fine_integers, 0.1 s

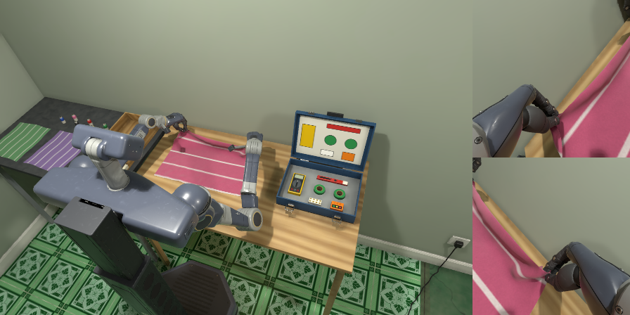R 662 -183 91, 29 10 -95, 89 34 31, 0, tips 13 39 124, 24 49 125, 5 50 124, -10 43 56, -22 42 51. L 681 213 95, 28 -13 -95, -86 40 -31, 0, tips 16 -37 126, 21 -50 125, 5 -48 125, -10 -43 56, -22 -41 51. Base. Camera -367 -630 1250, 60 32 -74, 37 -92 -10
66227,-18342,9065,16722,24146,3770,0,1309,3933,12426,2420,4877,12515,516,5023,12423,-992,4316,5576,-2170,4170,5109,68123,21315,9509,-15839,24853,-4000,0,1633,-3672,12566,2120,-5019,12547,545,-4820,12542,-986,-4341,5557,-2171,-4147,5066,0,0,0

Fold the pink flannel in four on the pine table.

67758,-18417,6296,16920,24357,3238,0,1863,7017,10953,1857,3371,11767,448,3765,11689,-1022,4273,5593,-2104,4086,5178,69686,21385,6671,-15996,25042,-3398,0,1880,-7159,10963,1924,-3370,11887,445,-3445,11698,-986,-4326,5560,-2123,-4126,5096,0,3,1
